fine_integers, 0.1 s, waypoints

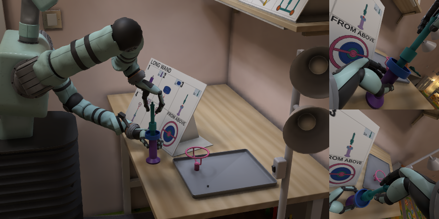R 457 -122 950, 0 0 -100, 86 -51 0, 22, tips 13 21 105, 17 56 105, 3 56 105. L 457 -117 804, 0 -99 -17, -100 0 0, 23, tips 13 -21 104, 19 -56 105, 2 -56 105. Base. Camera 155 -1522 1555, 22 89 -39, 97 -24 0
45738,-12181,95041,27236,15612,-31,2250,1255,2119,10481,1742,5650,10532,291,5607,10533,45693,-11734,80371,13302,-13364,11200,2260,1269,-2077,10412,1933,-5560,10540,165,-5634,10523,0,0,0

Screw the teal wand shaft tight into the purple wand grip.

45866,-12220,94954,27236,15610,-50,2171,1262,2240,10437,1747,5687,10463,293,5629,10541,45659,-11685,80039,13353,-13405,11179,798,1546,-6478,7906,1563,-2486,8945,358,-3869,9733,-4,-7,-4
